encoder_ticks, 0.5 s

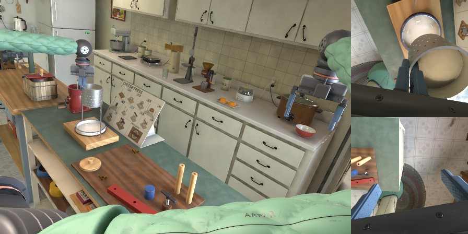R joints 140 63 -123 87 110 -103 21, 740 -572 515, 0 0 -100, 0 -100 0, 110. L joints 117 57 -116 91 104 -87 74, 826 464 299, -1 1 -100, 69 -72 -1, 4. Torso joints 705. Base. Camera -30 -499 749, 83 39 -41, 48 -87 15
3638,2763,653,3043,3300,871,2284,110,3376,2699,730,3079,3226,1055,2887,4,705,0,0,2048

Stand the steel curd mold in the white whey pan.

3638,2763,653,3043,3300,871,2284,110,3309,2710,707,3071,3193,1138,2868,0,705,0,0,2048
